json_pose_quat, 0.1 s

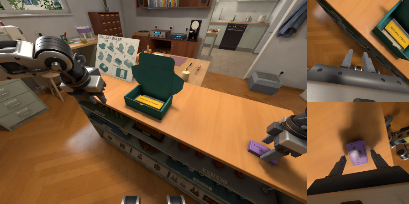R 289 -417 33, 0 0 -100, -75 67 0, 74. L 435 221 142, 34 0 -94, 0 -100 0, 30. Base. Head 0 42. Camera 124 0 414, 74 0 -67, 0 -100 0
{"right": {"position": [0.289, -0.417, 0.033], "rotation": [0.001, 0.409, -0.912, 0.000], "gripper": 0.074}, "left": {"position": [0.435, 0.221, 0.142], "rotation": [0.001, -0.985, 0.001, -0.172], "gripper": 0.030}, "base": [0.000, 0.000, 0.000], "head": [0.002, 0.732]}

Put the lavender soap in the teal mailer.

{"right": {"position": [0.289, -0.417, 0.020], "rotation": [0.000, 0.409, -0.913, 0.000]}, "left": {"position": [0.436, 0.221, 0.142]}, "head": [0.004, 0.729]}
